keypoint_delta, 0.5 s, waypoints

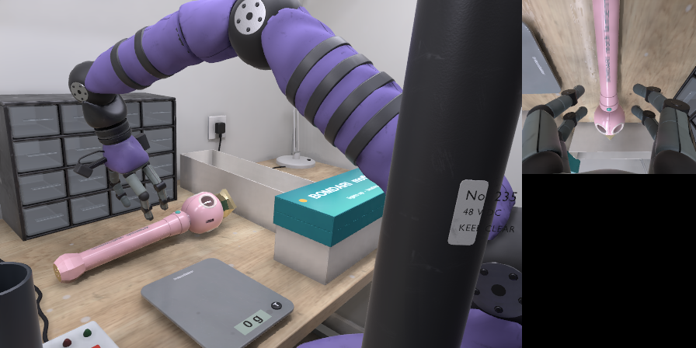R -225 279 695, 23 94 25, -74 0 67, 69, tips 18 -42 147, 18 43 147, -18 43 147, -18 -43 146. Camera 1192, 2 28 96, 100 -5 0

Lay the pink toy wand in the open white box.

R502566505487501512515501488t500510500i500491500m500491500r500510500
